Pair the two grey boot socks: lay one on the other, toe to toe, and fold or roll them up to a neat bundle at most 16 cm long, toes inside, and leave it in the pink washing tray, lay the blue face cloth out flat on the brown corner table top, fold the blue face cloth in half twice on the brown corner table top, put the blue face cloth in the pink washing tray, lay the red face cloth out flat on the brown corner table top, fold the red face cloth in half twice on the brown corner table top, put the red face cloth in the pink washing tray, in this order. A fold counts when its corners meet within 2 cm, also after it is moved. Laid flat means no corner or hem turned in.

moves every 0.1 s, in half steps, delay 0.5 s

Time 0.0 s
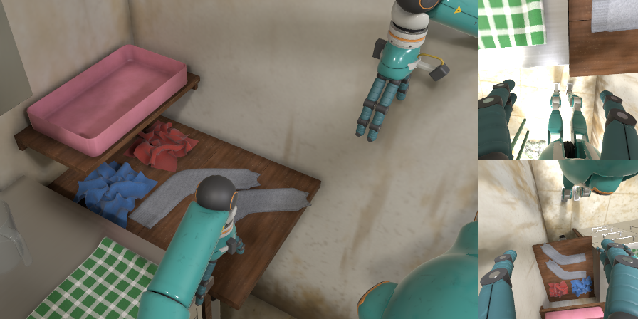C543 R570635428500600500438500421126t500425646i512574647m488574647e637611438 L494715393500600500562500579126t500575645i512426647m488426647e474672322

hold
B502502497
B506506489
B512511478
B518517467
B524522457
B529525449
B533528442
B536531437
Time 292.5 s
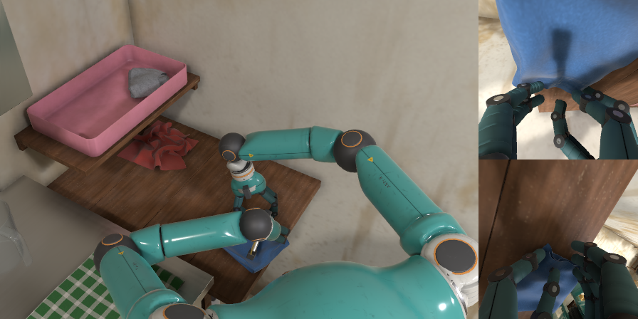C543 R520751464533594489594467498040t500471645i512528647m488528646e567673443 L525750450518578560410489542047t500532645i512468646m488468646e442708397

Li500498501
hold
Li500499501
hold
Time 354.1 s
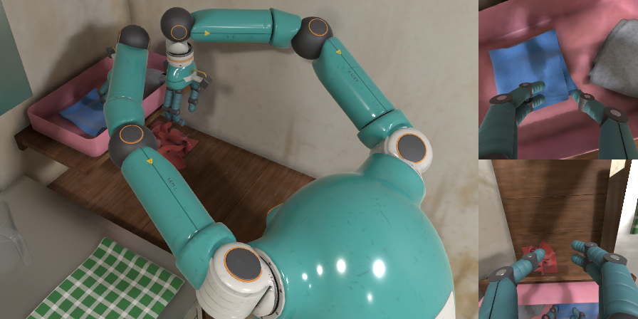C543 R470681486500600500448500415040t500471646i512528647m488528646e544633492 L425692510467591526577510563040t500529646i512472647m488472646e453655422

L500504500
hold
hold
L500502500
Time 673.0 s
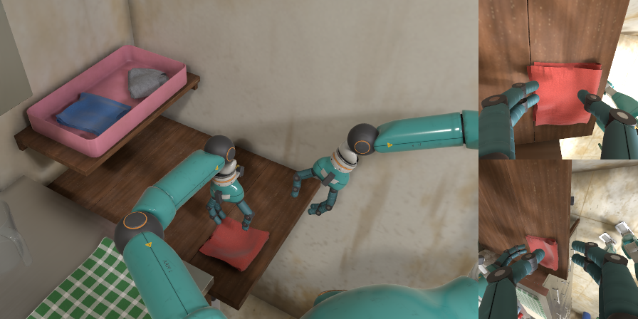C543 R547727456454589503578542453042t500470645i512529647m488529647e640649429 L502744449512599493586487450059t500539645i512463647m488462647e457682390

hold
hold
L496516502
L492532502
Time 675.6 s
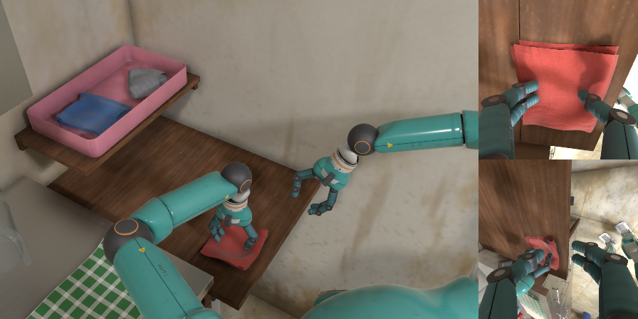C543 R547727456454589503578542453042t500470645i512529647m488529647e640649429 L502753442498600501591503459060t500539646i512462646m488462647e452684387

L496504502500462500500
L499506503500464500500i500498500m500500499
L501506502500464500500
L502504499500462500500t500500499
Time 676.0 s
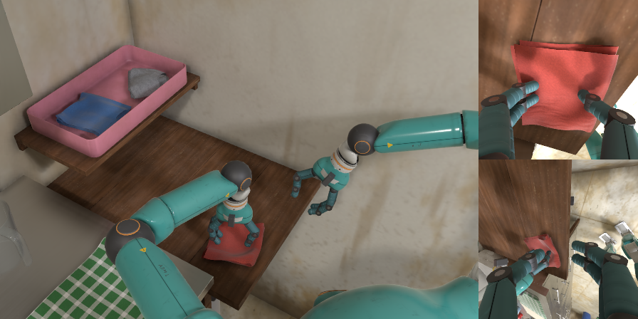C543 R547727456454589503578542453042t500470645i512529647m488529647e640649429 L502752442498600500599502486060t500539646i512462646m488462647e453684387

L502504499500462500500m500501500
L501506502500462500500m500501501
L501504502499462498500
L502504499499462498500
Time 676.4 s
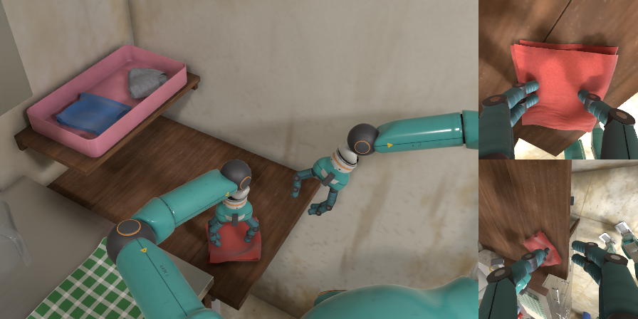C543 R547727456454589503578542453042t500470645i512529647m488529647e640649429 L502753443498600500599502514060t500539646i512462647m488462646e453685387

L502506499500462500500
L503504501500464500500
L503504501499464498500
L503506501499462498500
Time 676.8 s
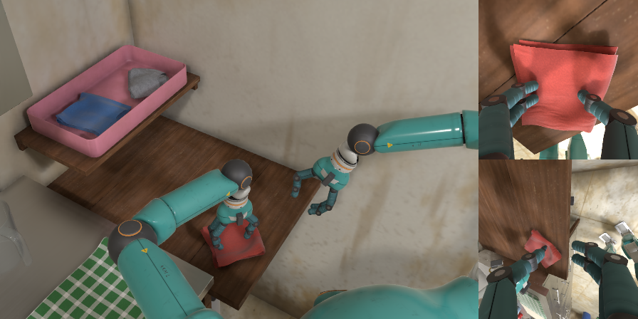C543 R547727456454589503578542453042t500470645i512529647m488529647e640649429 L502753443498600500593502537060t500539645i512462647m488462646e454686387

L504506500500462500500t500501501
L505504497500462500500
L507504496499462498500
L508506498499462498500
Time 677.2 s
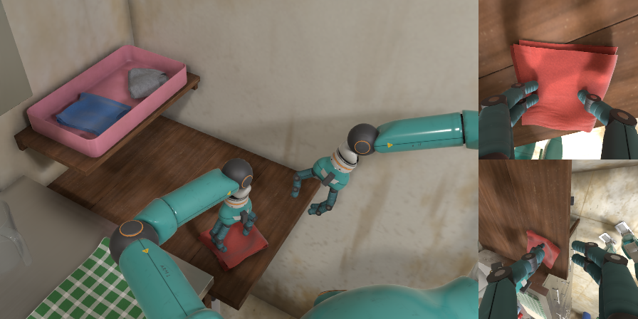C543 R547727456454589503578542453042t500470645i512529647m488529647e640649429 L503753444498600499577502564060t500539645i512462647m488462646e455686388

L508506498500462500500
L508504498500464500500
L508504498500464500500i500499500
L508504498502462499500
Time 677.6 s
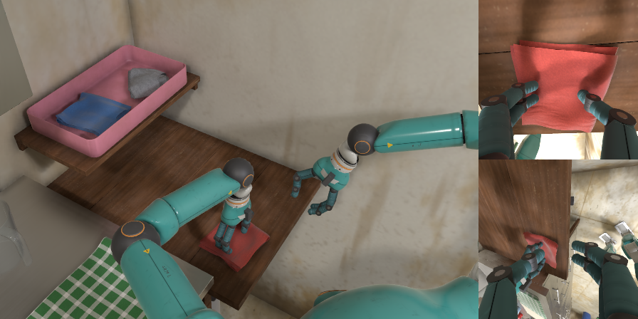C543 R547727456454589503578542453042t500470645i512529647m488529647e640649429 L503753443498600498559503581060t500539646i512462647m488462647e455687388

L507506496500462500500
L507504496500462500500m500501501
L508504498500462500500t500501500i500499501
L507506496500462500500
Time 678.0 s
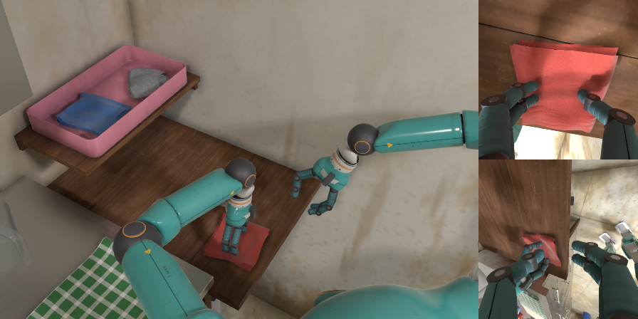C543 R547727456454589503578542453042t500470645i512529647m488529647e640649429 L505753443499600498532503595060t500539646i512462647m488462647e456688388

L509506495500462500500m500501500
L509504495500464500500
L509504495500464500500
L507506496502462499500i500498500
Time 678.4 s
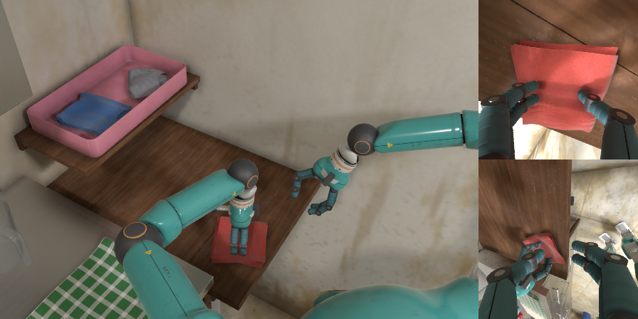C543 R547727456454589503578542453042t500470645i512529647m488529647e640649429 L507752443500600498508502600060t500539646i512462646m488462647e456688388

L507506496502462499500m500499500
L507504496500462500500
L509504495500464500500i500497500
L509506495500464500500
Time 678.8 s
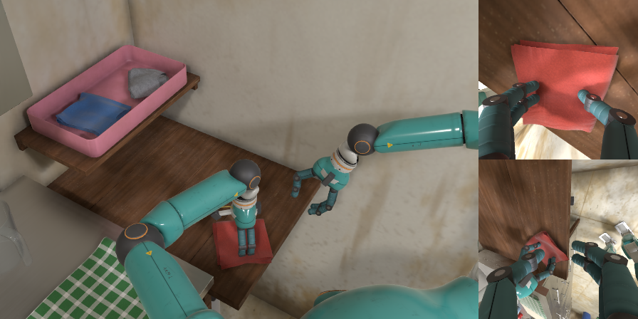C543 R547727456454589503578542453042t500470645i512529647m488529647e640649429 L508752442500600498480502598059t500540646i512463647m488463647e457689389

L508504494500462500500m500499500
L508504494500462500500t500500499
L506506494500462500500
L507504496500466500500m500499500
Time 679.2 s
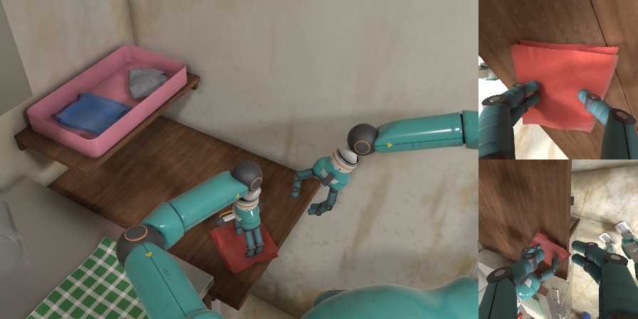C543 R547727456454589503578542453042t500470645i512529647m488529647e640649429 L510752441501600498451502587060t500540646i512463647m488463647e457691388

L505504497500470500500m500499500
L505504497501474502500
L505504497501476502500t500500501m500499500
L504504498500480500500
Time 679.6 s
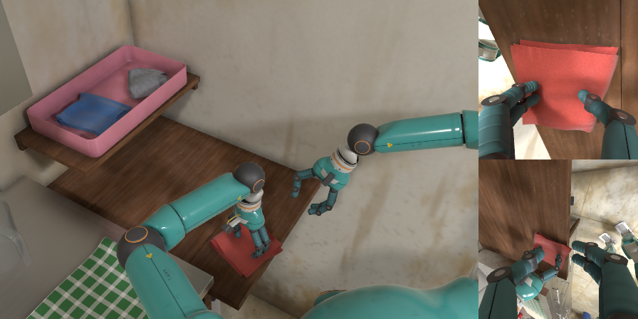C543 R547727456454589503578542453042t500470645i512529647m488529647e640649429 L512753440502600498431502573060t500539645i512462646m488462647e457691388

hold
hold
Rt500496500i500504500m500504500 L499482498i500498501
R500502500501500502500 L503460496502498504500
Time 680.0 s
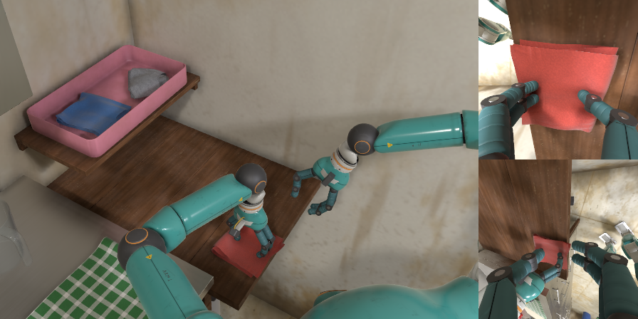C543 R547727456454589503578542453042t500470645i512529647m488529647e640649429 L513753439502600499416502555060t500539645i512462646m488462646e457693388

R494508494500498504500i500504500 L508458489504498516500i500500501
R489516488499496507500 L515470476505496531500i500502500
R488520486499496510500 L521478471507494539500i500502499m500501500
R486520487498496513500 L521484468507496539500e549452533
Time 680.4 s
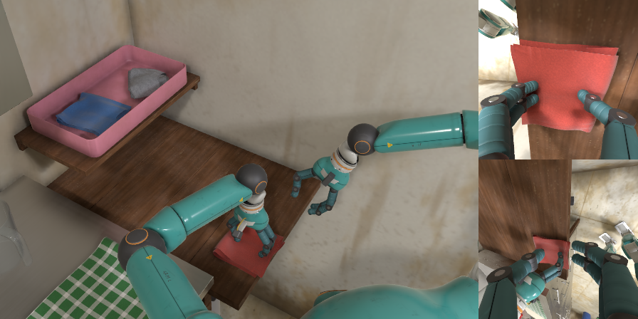C543 R547727456454589503578542453042t500470645i512529647m488529647e640649429 L513752439502600499414503551060t500539646i512462646m488462646e457693388

R483524484499494514500 L521490468507496539500e557436535
R480528479498494517500 L520494469507494539500e570438533
R478534476497492520500 L520502469507494539500e579448528
R475536475498492522500 L519506472506496536500e582456522
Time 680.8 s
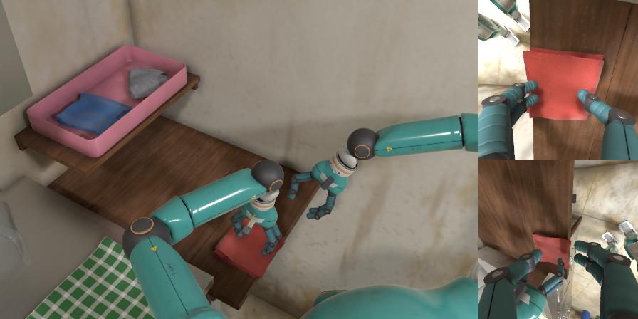C543 R546729454450587502577545455049t500467645i512533647m488532647e640651429 L515744436486599502414487549061t500539646i512461647m488462646e460687391

R476536477499492519500 L516508475505496531500e577468517
R478528480498494517500 L512506480505496527500e567476511
R483524484498496513500 L509508484504496520500e556486506
R487516489499496512500 L508504489503498514500e543490504
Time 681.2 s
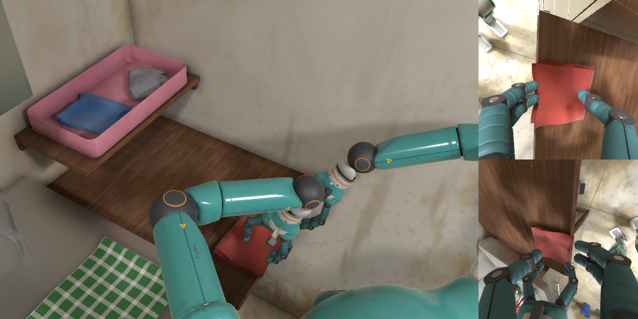C543 R541734450440580498573553457049t500467645i512533647m488533647e641656431 L519742429457590507420458544060t500539646i512462646m488462646e472676398

R494512492 L504502491500500509500e523496501
Le507500501
R498498501 L500500500
hold
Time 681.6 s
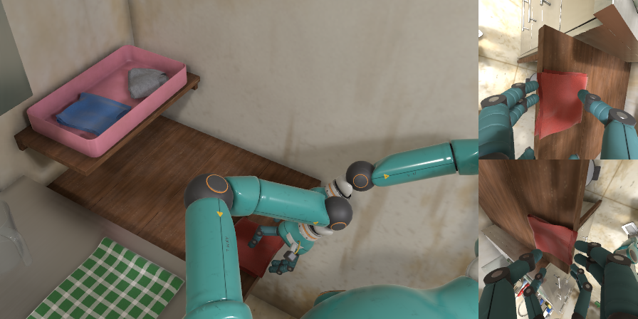C543 R536742445430571493567562460049t500466645i512533647m488533647e641666432 L521743424437577510431439539060t500539646i512462646m488462646e489668402

R500502500 L500504500t500496500i500504500m500504500
R501520497 L499518498499500498500t500497500i500502500m500502500e507498501
R500540496497500499500 L498536496t500492499i500506500m500506500e514500501
R498550496 L498548496497500499500t500498500i500501500m500501500e514516501
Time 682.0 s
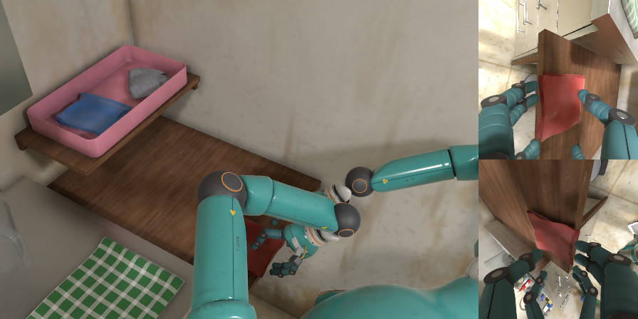C543 R535743444428569492566565461049t500466645i512533647m488533647e642670432 L522744422433573510435435539060t500539646i512462646m488462646e495666402

R497552499 L499552498t500493498i500506499m500506499
R498546501 L500546500t500501500i500501500m500501500
R500534500 L500534500
R500516500 L500516500
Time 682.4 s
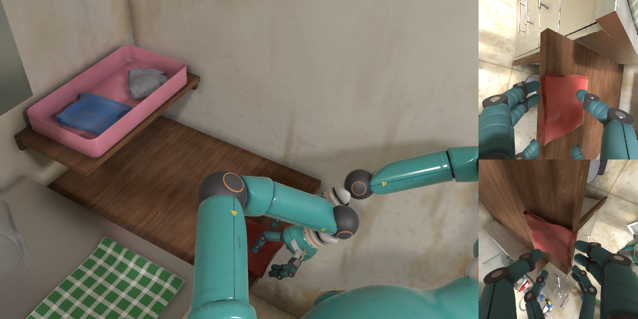C543 R535746443428569492566564461049t500466645i512533647m488533647e641671432 L522747422433574510434436539055t500537646i512464646m488464647e496667403

hold
L500500500
hold
R500502500
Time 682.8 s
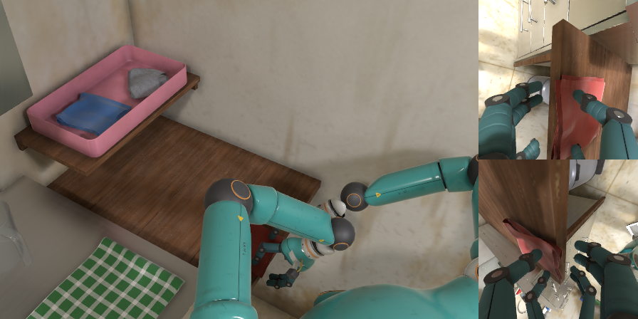C543 R534757443428569491566564461049t500466645i512533647m488533647e639679433 L522757421433574509434436540047t500532645i512468646m488468646e499672403

R500504500 L500502500
R500506500
R500506500 L500502500
R500506500 L500502500
R500506500
R500506500 L500502500
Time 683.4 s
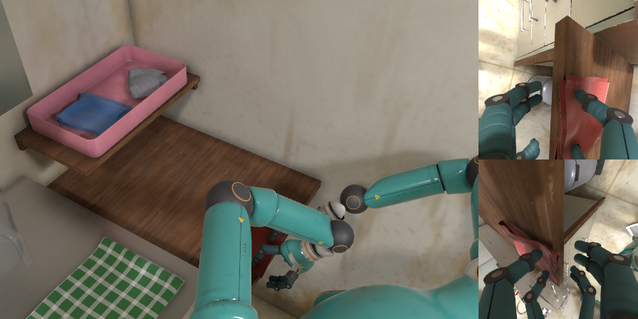C543 R534758443428569492566564461049t500466645i512533647m488533647e639680433 L522758421434574509434436540050t500534645i512467646m488467646e499673403

R500506500
hold
Rt500501501 Lt500499501
hold
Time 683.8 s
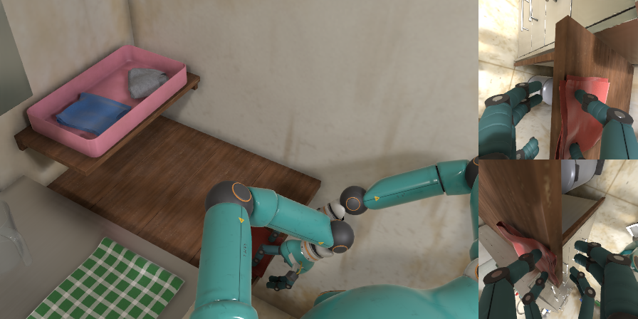C543 R534759443428569492566564461050t500466645i512533647m488533647e639681433 L522758421434574509434436540050t500534645i512467646m488467646e499674403

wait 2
Rt500503500 L498502501
L498504501
Lt500498499
Rt500503500
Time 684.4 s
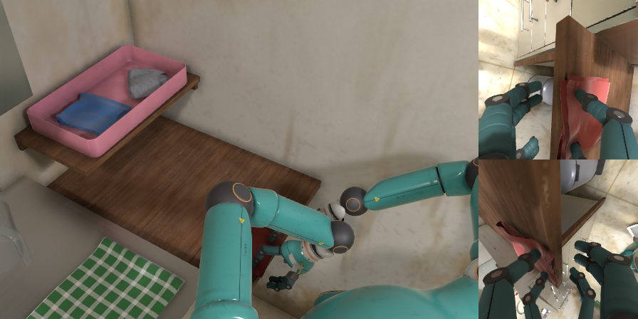C543 R534760443428569492566564461052t500464646i512533647m488533647e639682433 L522759421433574509434436540050t500535646i512467646m488467646e499674403

L498502501
Rt500504500
hold
Rt500502500i500496500m500496500 Lt500495500i500504500m500504500
Rt500501500i500495500m500495500 Li500505500m500505500
Ri500495500m500495500
Rt500501500i500495500m500495500 Lt500501500i500505500m500505500
Ri500495500m500495500 Lt500501500i500505500m500505500
Ri500495500m500495500 Li500505500m500505500
Rt500501500i500495500m500495500 Li500505500m500505500
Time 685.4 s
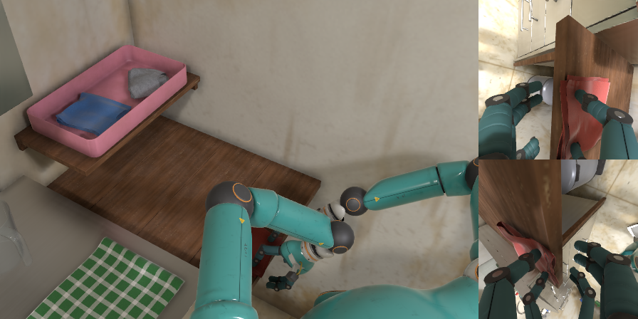C543 R534760443428569492566565461049t500465646i512530647m488530647e639682433 L522759421433574509434436539047t500534646i512470646m488470647e499674403

Ri500495500m500495500 Li500505500m500505500
Ri500495500m500495500 Li500505500m500505500
Ri500495500m500495500 Li500505500m500505500
Ri500495500m500495500 Li500505500m500505500
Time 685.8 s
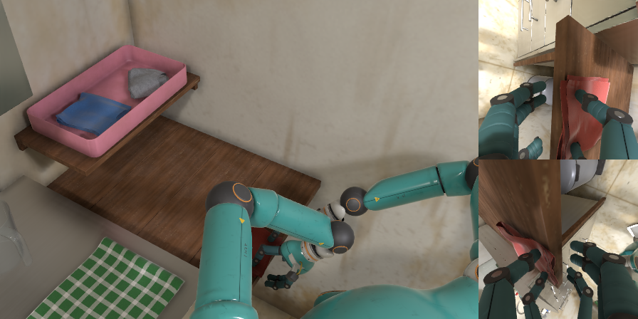C543 R534760443428569492566565461044t500464646i512526647m488525647e639682433 L522759421433574509434436539043t500535646i512474646m488475646e499674403

Rt500501500i500495500m500495500 Li500505500m500505500
Ri500495500m500495500 Li500505500m500505500
Ri500495500m500495500 Li500505500m500505500
Ri500495500m500495500 Li500505500m500505500
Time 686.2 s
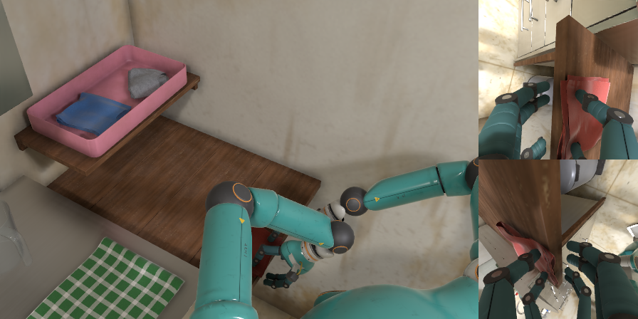C543 R534760443428569492566564461039t500464646i512520647m488520647e639682433 L522759421433574509434436540038t500535646i512480646m488480646e499674403

Ri500495500m500495500 Li500505500m500505500
Ri500495500m500495500 Li500505500m500505500
Rt500501500i500495500m500494500 Li500505500m500505500
Ri500495500m500494500 Li500505500m500500499
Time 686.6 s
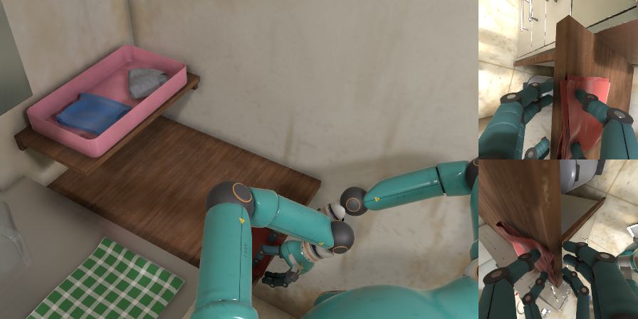C543 R534760443428569492566564461033t500464646i512514647m488514647e639682433 L522759421433574509434436540032t500535646i512485646m488486647e499674403

Ri500500499m500494500 Li500505500m500500499
Rt500501500m500494500 Li500505500
Rt500505499i500495498m500497498 Li500505500
Rt500507499i500493498m500497498 Lt500497500i500502499m500502500
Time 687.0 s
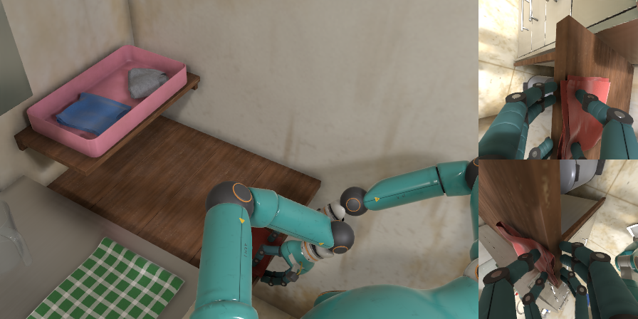C543 R535760443428569492566564461028t500464646i512509647m488509647e639682433 L522759421433574509434436540028t500535646i512491647m488490647e499674403

Rm500499498 Lt500493499i500504498m500504499
Rt500507499i500493498m500499499 Lm500504499
Rt500508499i500492497m500499499 Li500505498
Rt500509498m500498499 Lt500494499m500504499
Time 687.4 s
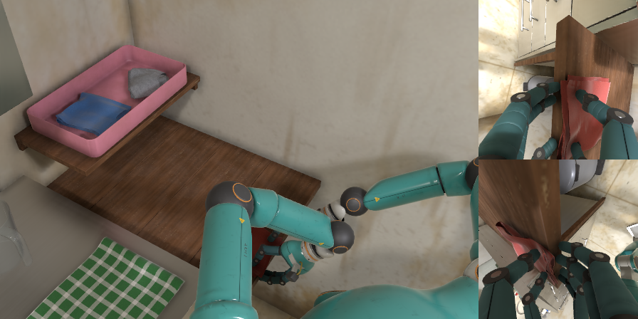C543 R535760443428569492566564461025t500463646i512509646m488502647e639682433 L522759421434574509434436540026t500536646i512495647m488490646e499674403

Rt500510498i500491496m500498499
Rt500511498i500490496m500497499
R498506501t500511498 Lt500494499i500505498m500504498
Rt500512498i500489495m500496498
Rt500513498i500488495
Rt500514498i500487495m500495498 Lm500504499
R498508501t500514497m500494497
Rt500515497i500485494m500493497
R498506501t500516497
hold
Ri500485493
Rm500493497
hold
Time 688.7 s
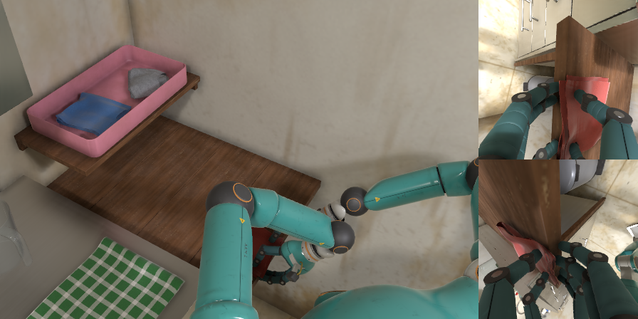C543 R535760443428569492566565461020t500467645i512508647m488499644e639682433 L522759421434574509434436540022t500533645i512497647m488492646e499674403

Ri500484493
R498506501
Rm500493496
Rt500515496m500493496
hold
R496506502
hold
hold
hold
hold
hold
R496506502
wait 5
L498502501
L500502500
R498504501 L502504499
R500506500 L504504498t500495499m500504498
R502506499t500514497 L504502498i500503499m500503499
R504506498t500509499i500487495m500497499 L505502497
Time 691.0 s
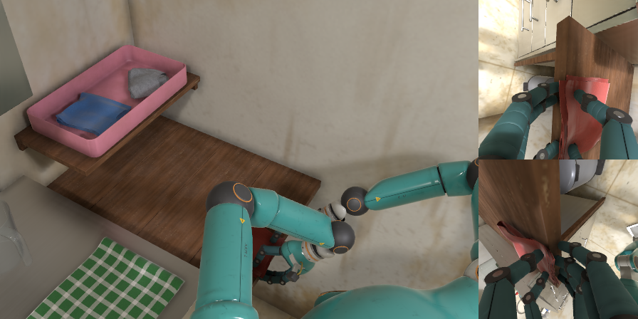C543 R535759443428569492566564461017t500469644i512508648m488498644e639681433 L522759421434574509434436540021t500533645i512497647m488492647e499674403

R504506498t500505500i500492497m500501501 L505504497t500494499i500502499m500502499
R504508498t500503500i500494498 L505504497t500501501i500499502m500500502
R504506498 L505502497m500501502
R505506497 L505502497m500502502
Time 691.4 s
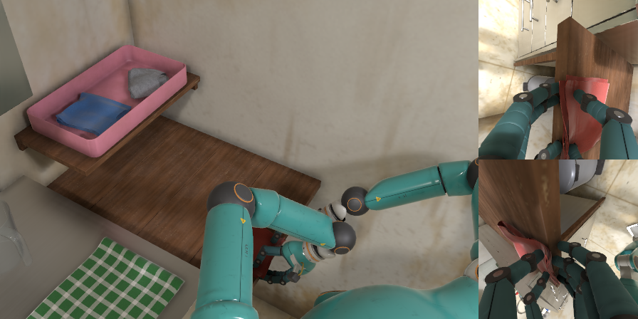C543 R535759443428569492566564461014t500470644i512506648m488496644e639681433 L523758421433574509434436539017t500532645i512500645m488495645e500674403

R505506497 L505502497m500502500
R507508496 L505502497t500492499i500505498m500504498
R507508496t500506499m500499500 L505502497t500496500i500500499m500503500
R507506496t500507499i500498499 L505502497t500498500m500502500
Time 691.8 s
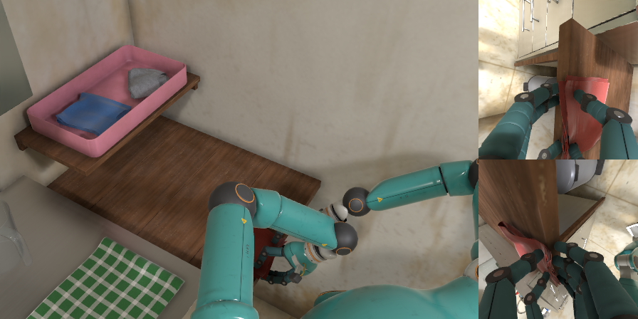C543 R536759442428569492566565461013t500469645i512502646m488497644e640681433 L523758420433574509434436539017t500533645i512501646m488496646e501674403

R507508496t500509499m500498500 L505504497t500494499i500502499m500503499
R507508496i500497498m500498499 L504502498t500487497i500507497m500507496
Rt500511498m500497499 L504502498t500482495i500511495m500510494
R505508497t500511497i500497498m500496498 Lt500499500i500498501m500498501
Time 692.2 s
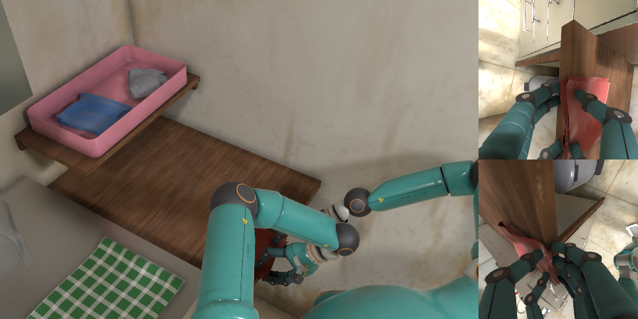C543 R537759442428569492566565461012t500468645i512498645m488497644e641681432 L524758420433574509434436539016t500533646i512502646m488499646e501674403

Rt500512497i500497499 Lt500495499i500499500m500500501
Rt500513497i500497499m500495497 L500504500t500489497i500503498m500503499
R504508498 Lt500484496i500508496m500508496
Rt500514497i500497499m500495497
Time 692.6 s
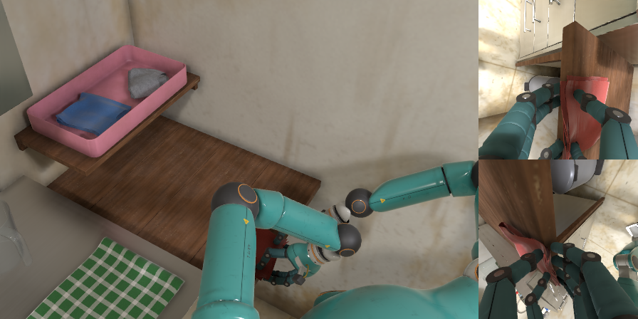C543 R537759441428568492565565461010t500469645i512496644m488496645e642680432 L525758419433574509434436539010t500531645i512504645m488504644e502674403

Rt500515496i500497498m500494497 Lm500504498
Ri500496498
hold
Ri500497499
